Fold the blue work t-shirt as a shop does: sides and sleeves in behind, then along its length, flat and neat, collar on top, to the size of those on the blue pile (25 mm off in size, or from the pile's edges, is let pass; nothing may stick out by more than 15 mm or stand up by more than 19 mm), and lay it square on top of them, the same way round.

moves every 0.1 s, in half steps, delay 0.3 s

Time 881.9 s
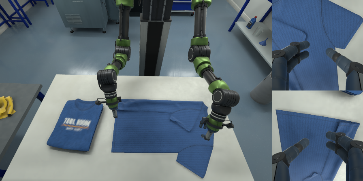C555 R469674332500600500477500597034t500474646i512525646m488525647e476646432 L589674304500600500471500404033t500526645i512476647m488475647e594629409

B548499496
B545499496
B538499496
B530500497
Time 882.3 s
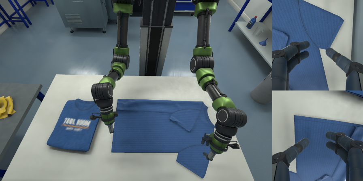C555 R466674312500600500478500598034t500474646i512525646m488525647e475646414 L586674282500600500470500405033t500526645i512476647m488475647e592629388

B521500499
hold
hold
hold
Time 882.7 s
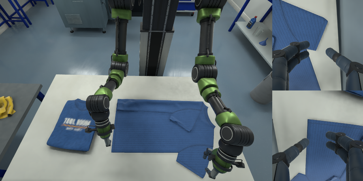C555 R464674298500600500479500598034t500474646i512525646m488525647e474647398 L583674267500600500469500405033t500526645i512476647m488475647e590629372

hold
hold
hold
hold
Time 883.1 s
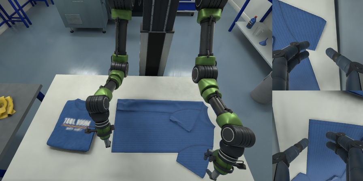C555 R464673298500600500479500598034t500474646i512525646m488525647e474647396 L583673267500600500469500405033t500526645i512476647m488475647e590630370

hold
hold
hold
hold
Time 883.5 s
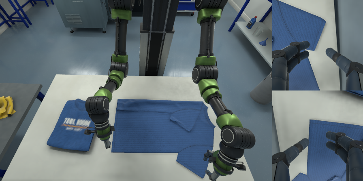C555 R464674297500600500479500598034t500474646i512525646m488525647e474646396 L583674266500600500469500405033t500526645i512476647m488475647e590629369

hold
hold
hold
R501500503 L501500503
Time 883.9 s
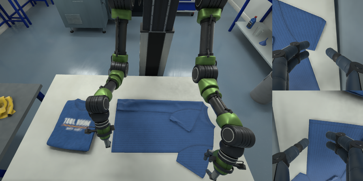C555 R464674298500600500479500598034t500474646i512525646m488525647e474647396 L583674266500600500469500405033t500526645i512476647m488475647e590629369

R500510504e499510497 L500510504e500508496
R501526503e500526496 L500526504e500524496
R501546503e499544497 L501546503e500540496
R500564500e501554498 L499564502e500552496
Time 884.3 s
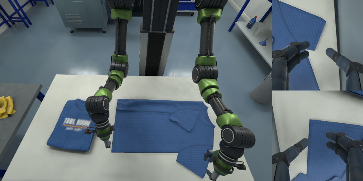C555 R464674297500600500479500598034t500474646i512525646m488525647e474646396 L583674266500600500469500405033t500526645i512476647m488475647e590629369

R500566500e501558498 L500566500e500554496
R499566502e500558500 L499566502e499556497
R501558503e499556497 L501558503e500554496
R500556504e499556497 L500556504e500554496
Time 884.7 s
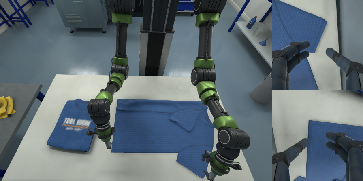C555 R464681297500600500479500598034t500474646i512525646m488525647e474652396 L583681266500600500469500405033t500526645i512476647m488475647e590634369

R501554503e500556496 L501554503e500554496
R501554503e500556496 L501554503e500554496
R499548502e499556493 L501548503e500554496
R499534502e499546493 L501534503e500544496
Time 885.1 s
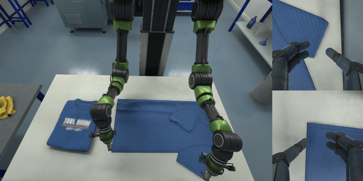C555 R464691298500600500479500598034t500474646i512525646m488525647e474661396 L583691266500600500469500405033t500526645i512476647m488475647e590644369

hold
hold
hold
R501500503
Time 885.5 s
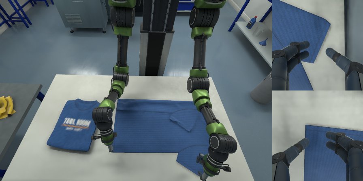C555 R464698298500600500479500598034t500474646i512525646m488525647e474670396 L583699266500600500469500405033t500526645i512476647m488475647e590652369

hold
L499500502
hold
hold
R502500501 L504500502
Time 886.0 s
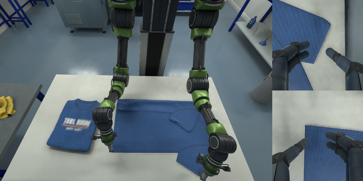C555 R464699298500600500479500598034t500474646i512525646m488525647e473671396 L584699266500600500469500405033t500526645i512476647m488475647e590654369

R503504499 L507502499
R506508496 L512506497500502500500
R508512492502498501500 L518510495
R510516491 L522514494502504501500
R511520490 L525518493
R513526490502498501500 L525520491502504501500
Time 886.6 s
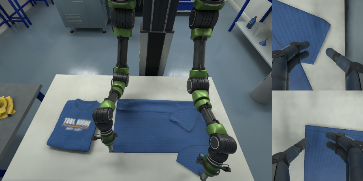C555 R464699297500600500479500598034t500474646i512525646m488525647e474671396 L584699266500600500469500405033t500526645i512476647m488475647e591654369

R511528490 L525524491
R510528491503496499500 L523526492501504498500
R507528494 L520528493501504498500
R506530496 L515528496503504499500
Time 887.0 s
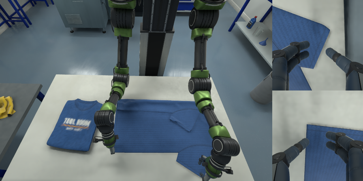C555 R466703295500600501478499598034t500474646i512525646m488525647e474671394 L588702265500600501467501406033t500526645i512476647m488475647e592652367

R503530497500498500500 L512530498502504501500
R502532501 L506530501
R502530501 L503530503
R501530503 L501530503
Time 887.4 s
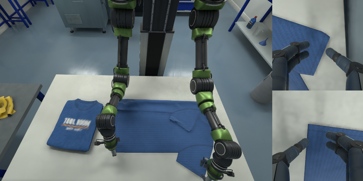C555 R467707294500600502477498597034t500474646i512525646m488525647e474670394 L591707263500600502465502406033t500526645i512476647m488475647e594650365

R501526503 L498528504
R499522502 L499524502
R499516502 L499518502
R499512502 L499514502
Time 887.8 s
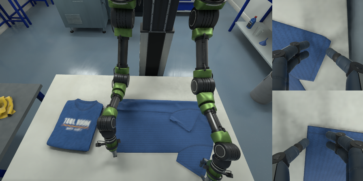C555 R467712294500600503476498597034t500474646i512525646m488525647e475671394 L592712263500600503464503407033t500526645i512476647m488475647e595649364

hold
hold
Lt500501501
Ri500501501m500501500
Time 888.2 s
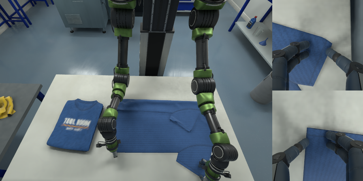C555 R467715294500600502476498597034t500474646i512525646m488525647e475671395 L592715263500600503464502407033t500525645i512476647m488475647e595648364

Lt500502501
Li500499500
Rm500501500
Rt500505500i500495500m500496500 Lt500496500i500505500m500505500
Li500505500
Rt500505500m500496500
Rt500505500i500496500m500495500 Lt500496500i500505500m500505500
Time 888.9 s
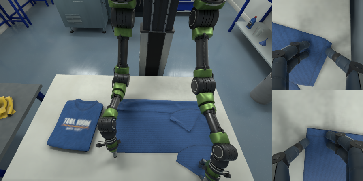C555 R467715294500600502476498597034t500474646i512525646m488525646e475671394 L592715263500600502464502407033t500525645i512475647m488475647e595648364

Rt500505500i500496500 Lt500496500i500505500m500505500
Rt500505500i500496500m500496500 Li500505500m500505500
Rt500505500i500496501m500495501 Lt500497501i500505500m500505500
Rt500506500i500496501 Lt500497501i500505500m500505500
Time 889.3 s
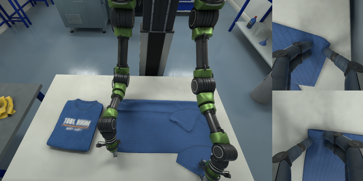C555 R467715294500600502476498597023t500480646i512520646m488520646e475671394 L592715262500600502464502407022t500520645i512481647m488481647e594648364

Rt500506500i500496500m500495500 Lt500496501i500505500m500505500
Rt500506500i500495500m500494500 Lt500495500i500505500m500505500
Rt500506500i500495500m500494500 Lt500495500i500505500m500505500
Rt500506500i500495500m500494500 Lt500495500i500505500m500506500
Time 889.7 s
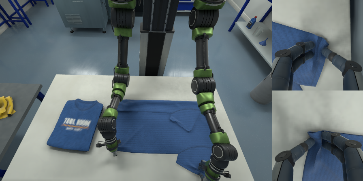C555 R467715294500600502476498597012t500486646i512515647m488516647e475671394 L592715263500600502464502407013t500516645i512486647m488486647e594648364

Rt500506499i500495500m500494499 Lt500495500i500505500m500506500
Rt500507499i500495500m500494499 Lt500495500i500505500m500506500
Ri500495500m500494499 Lt500495500i500506500m500506500
Rt500502499i500497500m500499500 Lt500499500i500506500m500507500
